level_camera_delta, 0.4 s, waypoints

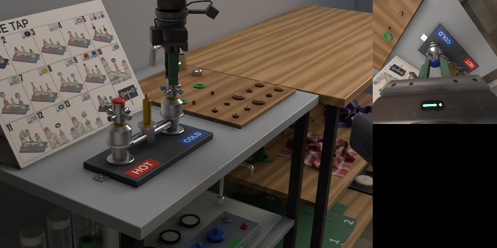R -27 400 1177, 0 100 0, 22 0 -97, 24. Base. Camera 546, 1 40 92, 100 -1 0

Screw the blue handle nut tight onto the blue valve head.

R500499500500500500511 B500500500
